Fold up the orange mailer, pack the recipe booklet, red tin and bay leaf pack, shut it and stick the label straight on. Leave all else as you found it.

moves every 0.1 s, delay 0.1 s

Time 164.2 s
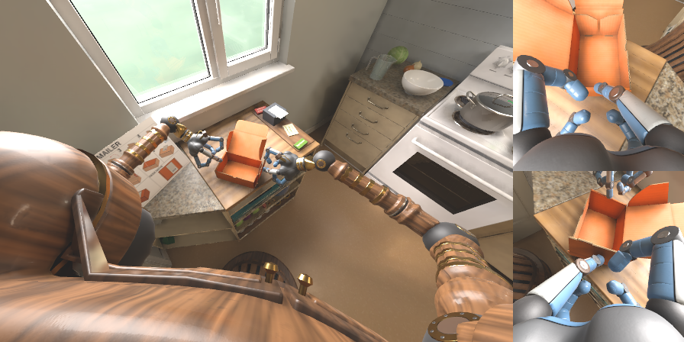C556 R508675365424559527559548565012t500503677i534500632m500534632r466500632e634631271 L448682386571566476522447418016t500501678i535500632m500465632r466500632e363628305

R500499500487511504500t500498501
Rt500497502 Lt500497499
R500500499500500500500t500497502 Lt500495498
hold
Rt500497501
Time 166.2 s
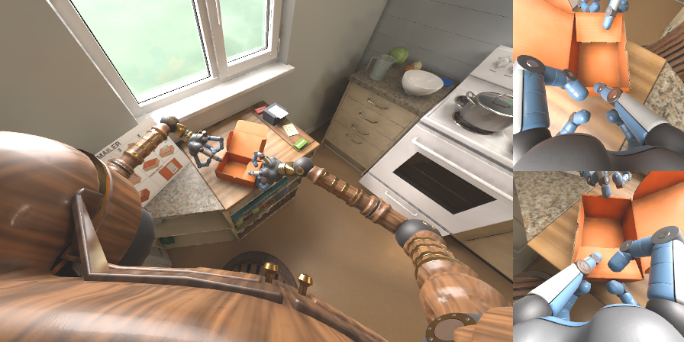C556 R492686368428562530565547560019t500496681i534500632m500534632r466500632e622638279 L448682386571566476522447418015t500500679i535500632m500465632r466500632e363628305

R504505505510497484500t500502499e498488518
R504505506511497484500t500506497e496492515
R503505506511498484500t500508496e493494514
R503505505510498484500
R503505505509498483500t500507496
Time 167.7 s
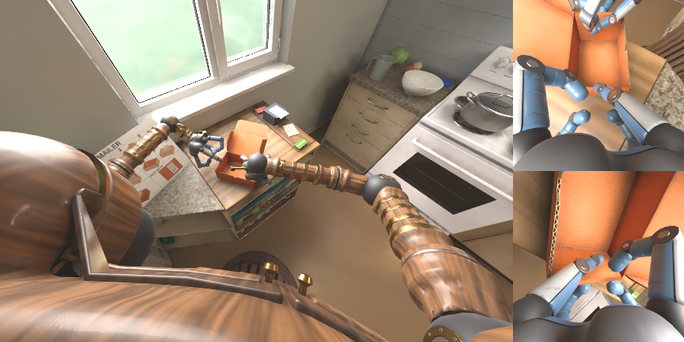C556 R497692374502589546569466564015t500500678i534500632m500534632r462501634e595623311 L449682386571566476522447418016t500501679i535500632m500465632r466500632e363628305

R506504498496506489500
R506505498496506489500r504498497
R506505498496506491500r508497495
Rt500503498r510497494 Lt500494497
Rr511496494
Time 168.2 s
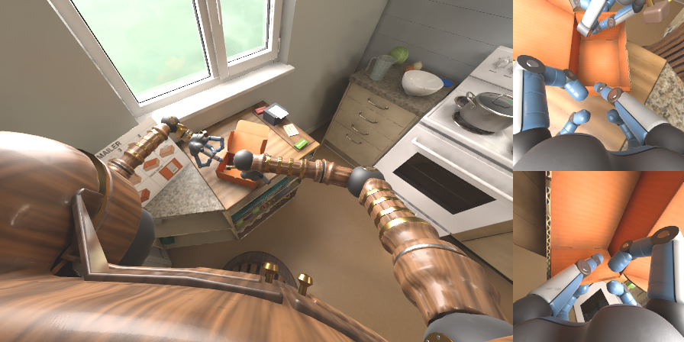C556 R497692374517589542569459560015t500500679i534500632m500534632r459502637e586622316 L449682386571566476522447418017t500501680i535500632m500465632r466500632e364628305

R506505498t500503498r511496493 Lt500493496
Rr511496492
Rt500504498r509496493
Rr510496492
Rt500503498r510495491
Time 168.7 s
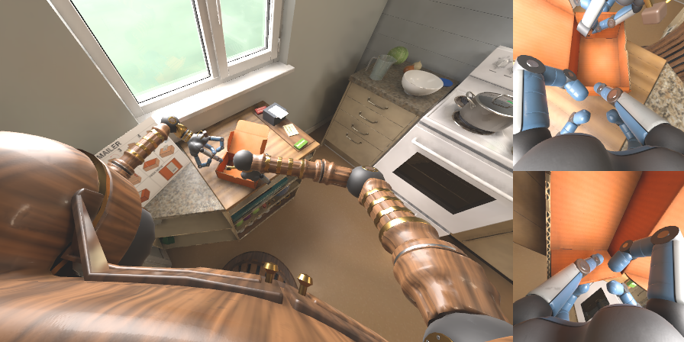C556 R498692374517589542568459560014t500500679i534500632m500534632r462501636e586622316 L449682386571566476522447418016t500501679i535500632m500465632r466500632e363628305

Rr511495491
Rr511495490 Lt500493496
Rr511496489
hold
Rr510496489
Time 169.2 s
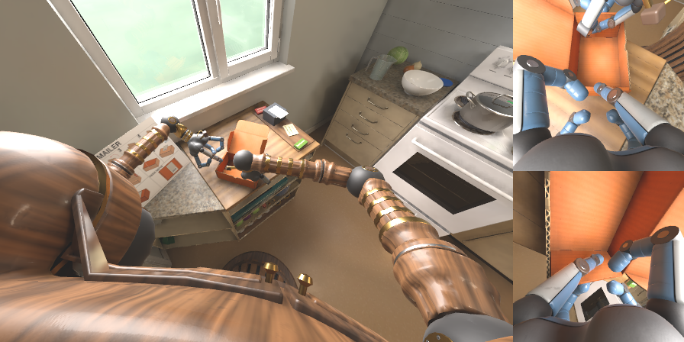C556 R498692374517589541568459560014t500500678i534500632m500534632r464500636e586622316 L449682386571566476522447418016t500501679i535500632m500465632r466500632e363628305

Rr510496488
R502503499499502498500 Lt500493495
R502501499501502497500r511496487e494496504
R502500498503502496500t500502499r511496487
R502499499504502496500r510496487 Lt500492495
R502498499504502496500r509496488 Lt500491495
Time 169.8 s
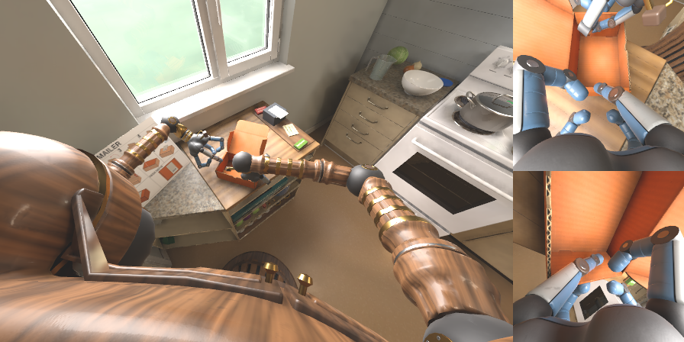C556 R498692374520587545567454559015t500500678i534500632m500534632r466500632e585621317 L449682386571566476522447418015t500500678i535500632m500465632r466500632e363628305

Rt500503499
Rr507497491 Lt500491495
Rr506497492 Lt500493496
Rr506498493
R501502499499501499500r505498493 Lt500494497
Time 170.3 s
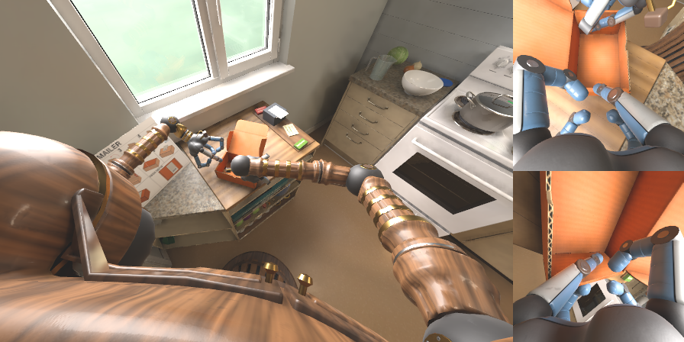C556 R499691374521585548566451557016t500499680i534500632m500534632r468499628e585620317 L449682386571566476522447418014t500499678i535500632m500465632r466500632e363628305

R501504500497497501500r505498494
R502505500495495502500 Lt500494497
R502506500495497502500t500503498r504498498
R501507501496499501500r503499500 Lt500494497
R501508501497501500500
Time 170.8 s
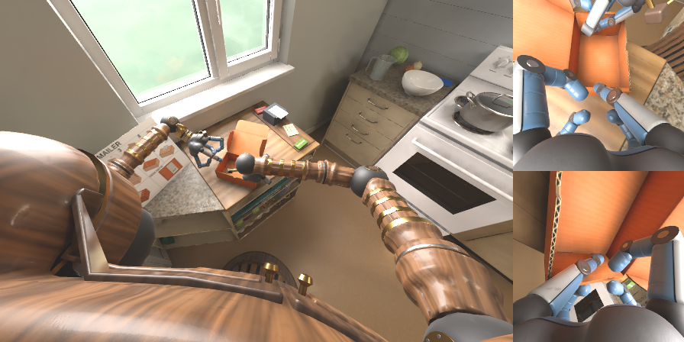C556 R498694374515589544564457564013t500502678i534500632m500534632r468498626e588621315 L449682386571566476522447418015t500500679i535500632m500465632r466500632e363628305

R500508500t500501499r503500502e495500502
R501510500r502500503 Lt500495497
R501512501t500498501r502499505
R501511501r501499505
R501511499r501499505 Lt500495497
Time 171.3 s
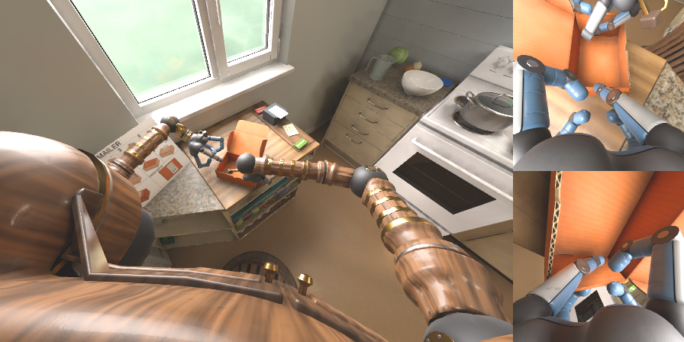C556 R499696374515589543564458564013t500502677i534500632m500535629r468500628e587621316 L449682387571566476522447418015t500500679i535500632m500465632r466500632e363628306

R501512499t500498501m500499502r501499503 Lt500495496
R501513499t500497502r500499503
Rm499498504
Rt500498502m499497506r499500502
Rt500498501m499497507 Lt500493496
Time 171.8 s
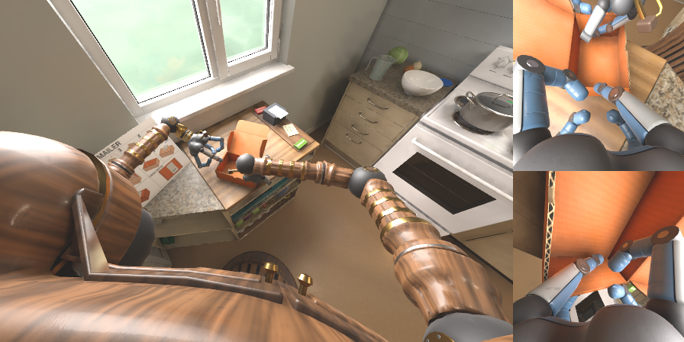C556 R499697375516589543564457564016t500500679i534500632m500536624r467499632e587622316 L449682387571566476522447418016t500501678i535500632m500465632r466500632e363628306

Rm499497509
Rt500498501r499501500
Rt500499500m499497510r499501499 Lt500492496
R499510497t500500499m499497511
R499511497499499502500t500500499m499497512
R499513496499497503500t500501499m499497513 Lt500493496
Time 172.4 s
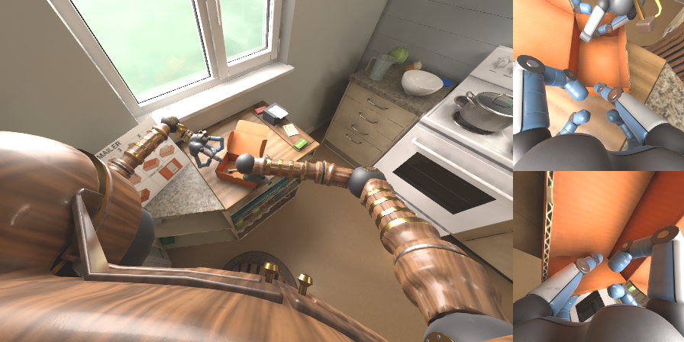C556 R499697375516589543564457563017t500498679i534500632m500535625r466500632e587622316 L449682387571566476522447418015t500500678i535500632m500465632r466500632e363628306

R498513496500496505500t500501500m499497514
R498512496500495506500m498498515
R497510496500495506500t500502500m498498515e513504493 Lt500494497
R497508497500496505500
R498507498t500502499m497498514
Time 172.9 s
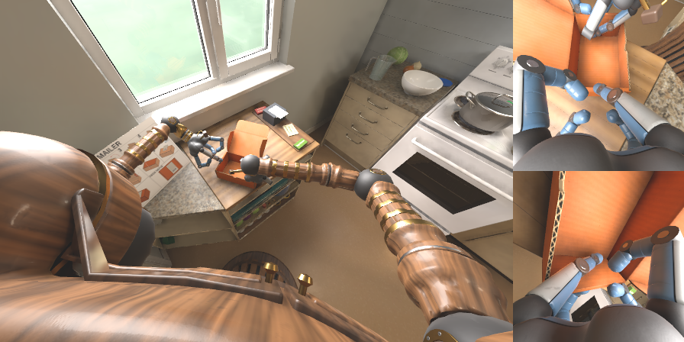C556 R498696375507589546563460567015t500499679i534500632m501534627r466500632e593622314 L449682387571566476522447418014t500499678i535500632m500465632r466500632e363628306

R499505498m498499514
R499503498499500502500m498500514 Lt500495497
R499502498t500499500m498501513 Lt500495497
Rm499502511 Lt500495497
Rm499503511 Lt500495496
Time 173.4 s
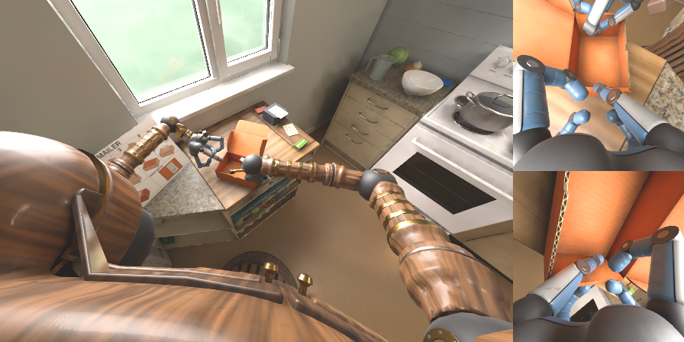C556 R498694374505588546563461567012t500500678i534500632m499532635r466500632e594622313 L449682387571566476522447418015t500500679i535500632m500465632r466500632e363628306

Rm500503510
Rm500504510
R500503501 L500504498t500494496
R500494502498500502500m500504509e502495502 L500494498499500502500t500493496
R501486504497502503500m501505508e503493503 L501486496497500503500t500493496
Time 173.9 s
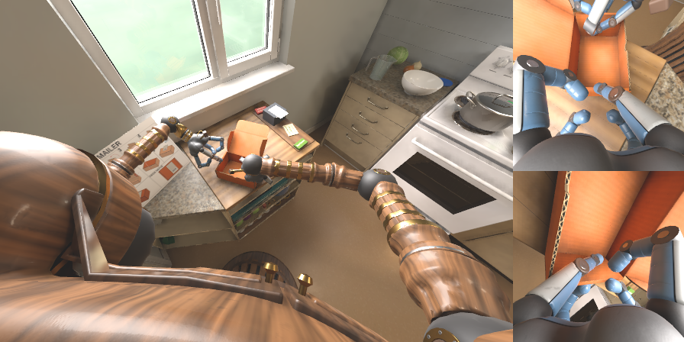C556 R498693374505589546563462567012t500500678i534500632m499532638r466500632e594621313 L449682386571566476522447418015t500500678i535500632m500465632r466500632e363627306

R502486505494505506500m501504503e504498500 L503486492494500505500t500494497
R503489504492507509500m501501494e505502496 L505492487490500507500t500504503
R504493505491508510500m500499492 L506497486488500508500t500506504
R505495506491509510500m500499493 L506498487488500508500t500506504
R505497507491509509500m500499494 L505499487488501508500t500503502e504488521
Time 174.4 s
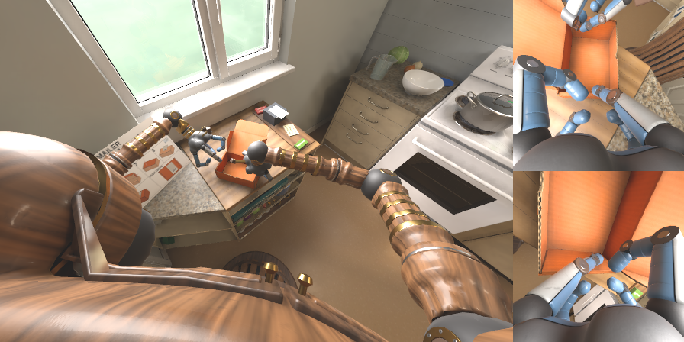C557 R499688376497594534575479563016t500500679i534500632m500535638r466500632e597622311 L450678380563570466529438427013t500498678i535500632m500465632r466500632e362621311

R505498509492508509500m500499495 L504501487488501507500e504488520
R504499510492507508500 L504508486489500507500
R504500508494506506500 L502514487491500506500
R502500503497503503500 L500521488
R501500502500499501500 L499522490499499501500
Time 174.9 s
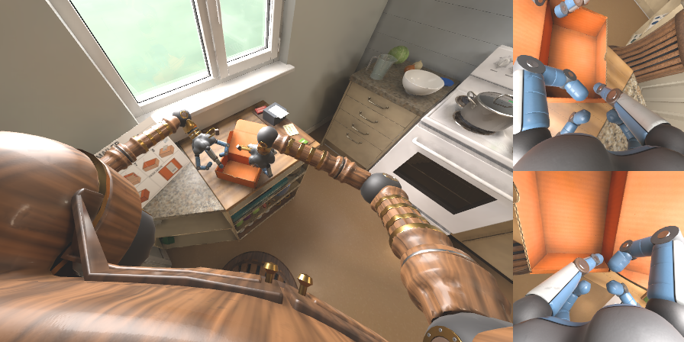C557 R500687381488597522584499554015t500500679i534500632m500534632r466500632e597624309 L451682373554569452537429440015t500500679i535500632m500465632r466500632e364619316

R501500506501495500500 L500514493500495500500
R501499512500492500500e497490508 L503504496500492500500
R500499518500488500500e495486511 L506499497500488500500
R500500521500486500500e493487511 L507499497501486500500
R499499522500486501500e491488511 L507499497501485500500
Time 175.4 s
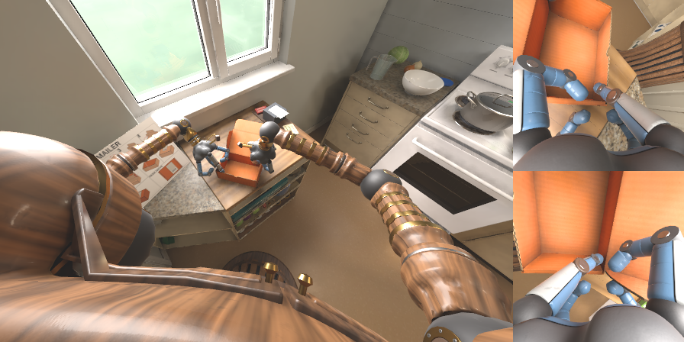C557 R500687387485597519575499566015t500500679i534500632m500534632r466500632e595619313 L453687371561569460546429447015t500500679i535500632m500465632r466500632e361624306

R498498522500486501500e489488511 L508499497500485500500
R498498522501485500500e487488512 L509499497500485500500
R497499521501485500500e484489512 L509500497500485500500
R497500520501486500500e483489511 L510500497500485500500
R496499520501486501500 L511499498501486500500
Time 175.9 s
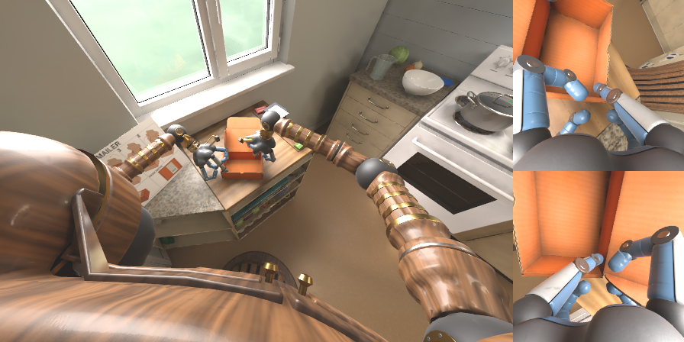C557 R499687400480597514554499584015t500500679i534500632m500534632r466500632e589612319 L458687371569569478559429462015t500500679i535500632m500465632r466500632e359630293

R496499519500486501500 L511499499501486500500
R495499519500485500500 L512499499500485500500
R494499519501485500500 L512500499500485500500e502509482
R493499518501486500500 L513499500501485500500e502509483
R493499517501486500500 L514499500501485500500e504510484
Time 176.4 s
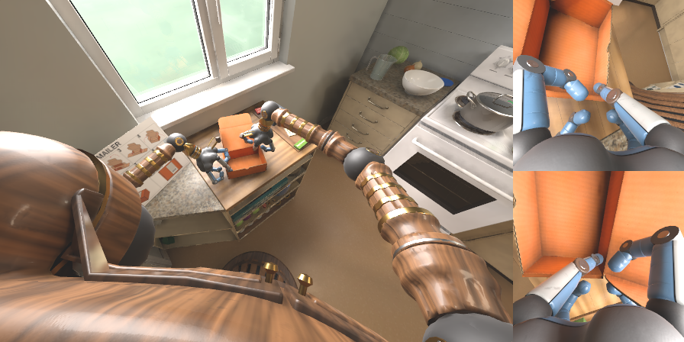C557 R496688411476597508529500596015t500500679i534500632m500534632r466500632e576607325 L464688372572569498567429479015t500500679i535500632m500465632r466500632e360635282

R493498517501486500500 L514499501501486499500e504509487
R493499516501486500500 L514499502501486500500e499501493
R493499515501487500500 L514499502500486500500e495495499
R494498512501489500500 L512499502500488500500e496494501
R495499507501492499500 L509499501501492500500e498497501
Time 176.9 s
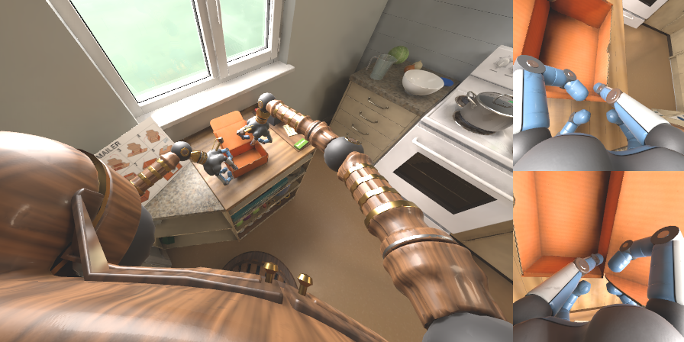C557 R491687420475597501503499600015t500500679i534500632m500534632r466500632e558600329 L471687374570569517570429498015t500500679i535500632m500465632r466500632e359635278

R498499502501496499500 L505499499501496500500e499499501
hold
hold
hold
hold
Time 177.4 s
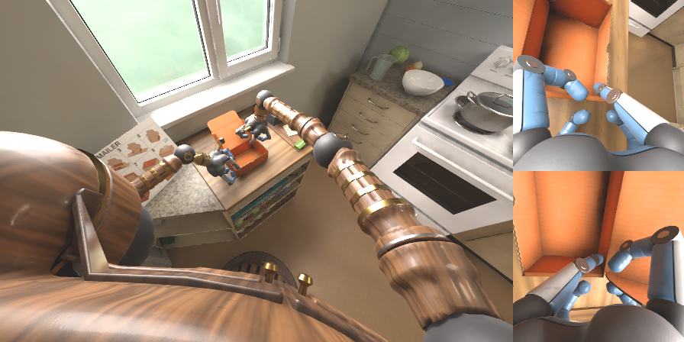C557 R491687422475597500497499600015t500500679i534500632m500534632r466500632e555599330 L473687374569569521570429501015t500500679i535500632m500465632r466500632e359634278

hold
R500498497
hold
R502498497
hold
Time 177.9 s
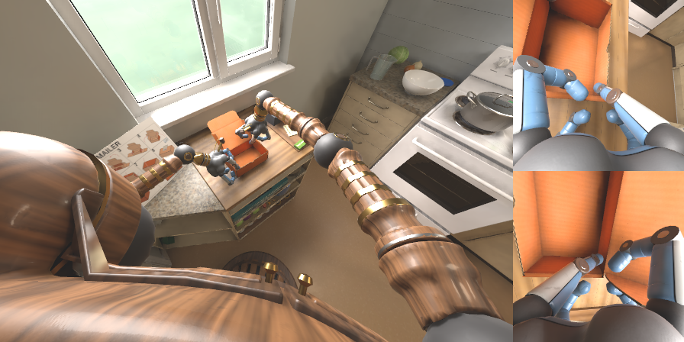C557 R490687422476597501497499600015t500500679i534500632m500534632r466500632e555599330 L473687374569569521570429501015t500500679i535500632m500465632r466500632e359634278

hold
R505490491 L501488502e493487512
R511479485 L500476504e485474521
R517466482 L496465501501503501500e482471518
R520458481 L491460496503506501500e484474510
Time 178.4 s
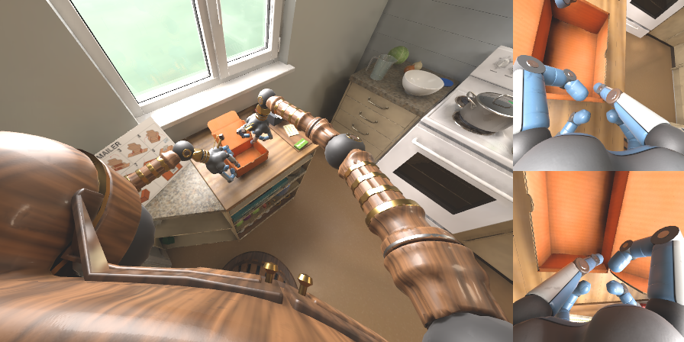C557 R494679417476597501498498600015t500500679i534500632m500534632r466500632e569599329 L472678376569569521571429500015t500500679i535500632m500465632r466500632e353626283

R529460482501499498500 L485471495506511502500
R539469483502498496500e542489495 L480486495508515503500
R547477485502497494500e541489493 L478493497508517503500
R552482486502497493500e539490491 L478495497508517503500
R553486486502497493500e538492489 L479495497508517503500
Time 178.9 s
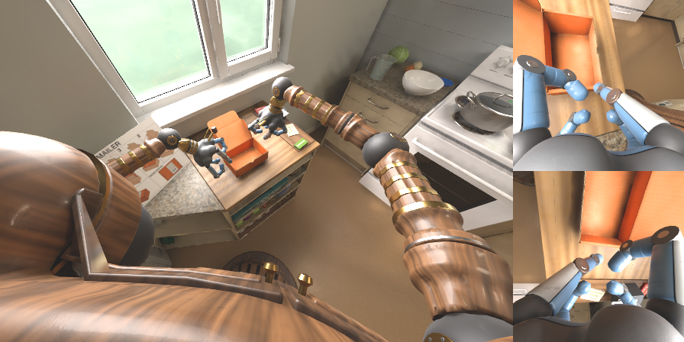C557 R515664409484598506494493600015t500500679i534500632m500534632r466500632e595595325 L461670374570571512571435471015t500500679i535500632m500465632r466500632e347615284

R553486485503497493500e538492487 L478494496508517504500
R553489485503497493500e537493485 L478494496508517504500
R553492484503498493500e536494483 L479494496508516504500
R554495484503498493500e535495481 L479494496507516504500
R554498483502497493500e534496479 L479494496507517504500
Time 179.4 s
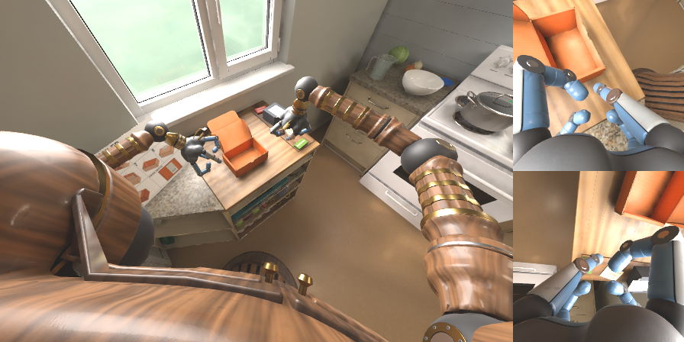C557 R544659401495599513488487598015t500500679i534500632m500534632r466500632e617592314 L449667372567574502561447441015t500500679i535500632m500465632r466500632e343608284

R554500484503497493500e532496479 L479495496508517503500
R553502484503498493500e532495477 L479495497508516503500
R553501483503498493500 L479494496508516504500
R552502483503498493500 L479494496508517504500
R551502483503498494500e527496474 L479494496508517504500
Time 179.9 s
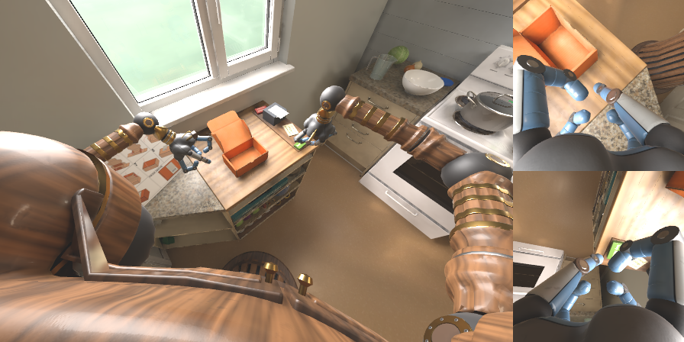C557 R573660393507598519482482597015t500500679i534500632m500534632r466500632e636590300 L437664370562579494541461417015t500500679i535500632m500465632r466500632e341603284

R549502484503498494500e525495474 L479494496508516504500
R540501487503498495500e519496479 L479494496508516504500
R528501490501498496500 L479494496508517505500
R515500495 L478494496508517505500
R505500498500500499500 L479494496508516504500
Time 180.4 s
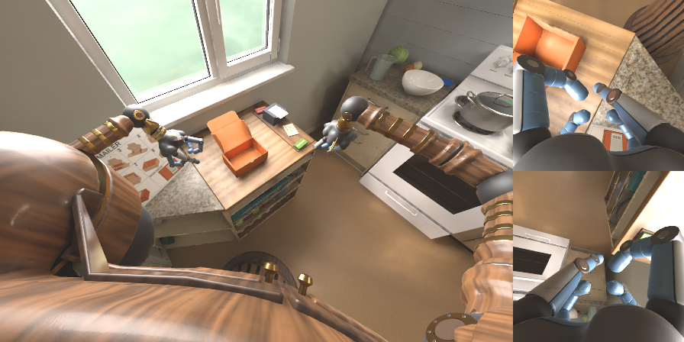C557 R591661388514596523477480595015t500500679i534500632m500534632r466500632e645588289 L424662369553584489514478404015t500500679i535500632m500465632r466500632e338597284

L479494496508516504500
L479494495508516504500
L480493495507516504500
L482494496507515504500e496487500
L485495497506512503500
